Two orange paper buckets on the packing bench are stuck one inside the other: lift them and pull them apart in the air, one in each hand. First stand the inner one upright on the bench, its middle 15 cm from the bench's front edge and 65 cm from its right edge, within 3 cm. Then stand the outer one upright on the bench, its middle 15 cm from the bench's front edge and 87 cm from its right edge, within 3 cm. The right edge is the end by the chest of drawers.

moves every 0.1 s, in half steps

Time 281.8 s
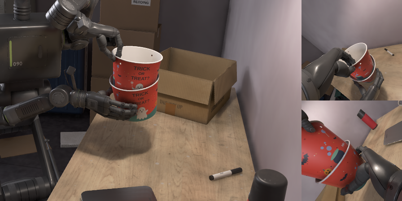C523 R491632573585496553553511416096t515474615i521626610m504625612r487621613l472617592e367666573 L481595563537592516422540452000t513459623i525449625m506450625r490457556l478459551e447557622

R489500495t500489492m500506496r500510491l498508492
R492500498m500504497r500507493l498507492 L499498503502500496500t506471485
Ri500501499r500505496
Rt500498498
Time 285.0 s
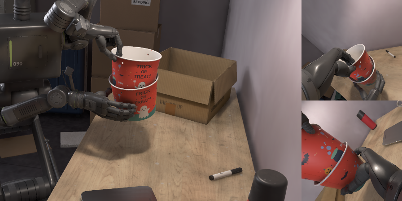C523 R490633572585496553553511416096t515476616i521617616m504619616r487622612l472618591e365666572 L481595562539591517422542453000t516458623i523447625m506450625r490457556l478459551e446557621

R502496503t500497499m500502500 L501496504493500512500t501473487i496517492
R505496504i500504499 L503496505488502522500t501474487i496518491e532496515
R507496507 L503496505484502527500i497520490e548498521
R507496507 L504496507484502530500i499522489
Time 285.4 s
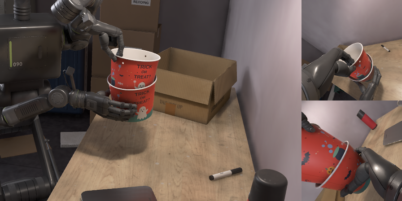C523 R491633573585496553553511416096t515472614i521622614m504622616r487622612l472618591e366666572 L481595563524597508417525451000t517458623i523447625m506451624r490457556l478459551e452556624

R508494509t500501500i500499500 L504494507483502528500t500474487i497519491
R507496507 L502496503485502524500i496517492
R507498507i500498500 L499496503491502518500
R503502505 L499498503493500512500
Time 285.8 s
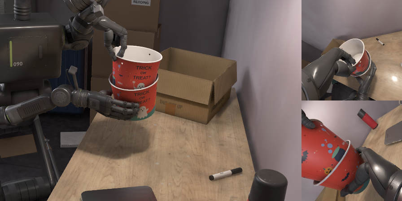C523 R493632574585496553553511416096t515472614i521622614m504622616r487622612l472618591e368666573 L482595563509600499414508450000t517459624i526449625m506451624r490457556l478459551e458555629

R501502504 Lt499472485i495512494
R499500503 Lt499471485i495510495
R499498503i500498501
Li495512494
Ri500498502
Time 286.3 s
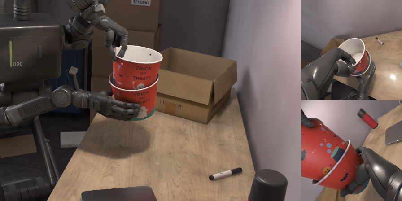C523 R493633574585496553553511416096t515472614i521621614m504622616r487622612l472618591e369666574 L482595563508600498414506450000t516459623i525449625m506451624r490457556l478459551e459555630

hold
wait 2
L496498501
L496498501499500503500
Rt500501500
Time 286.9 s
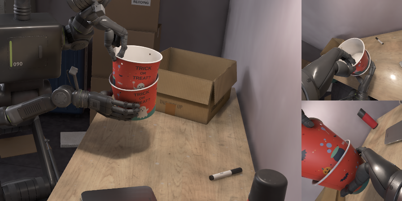C523 R493633574585496553553511416096t515472614i521621615m504622616r487622612l472618591e369666574 L482595563508600498414506450000t516459623i525449625m506451624r490457556l478459551e459555629

hold
Ri500498501
hold
Rt500499500i500496502m500498501r500499501
